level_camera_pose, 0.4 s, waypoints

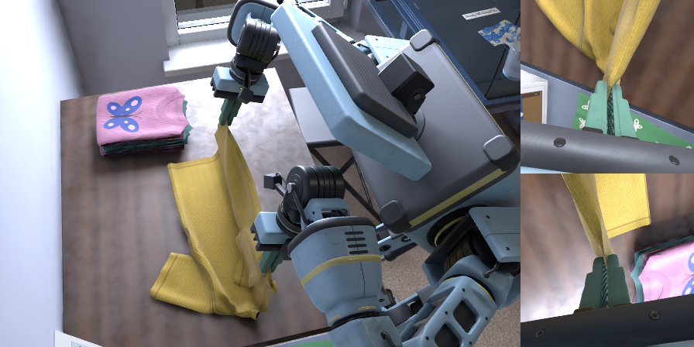R -73 850 887, -34 94 -9, -91 -35 -22, 3. L 17 849 513, -33 94 -9, 91 34 22, 4. Base. Camera 985, 0 76 65, 100 0 0
R482712472466594491409465478003 L504712378467594491591534522004 B500500500

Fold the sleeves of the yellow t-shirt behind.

R489722474477597494406477477003 L512722380478597494595523523001
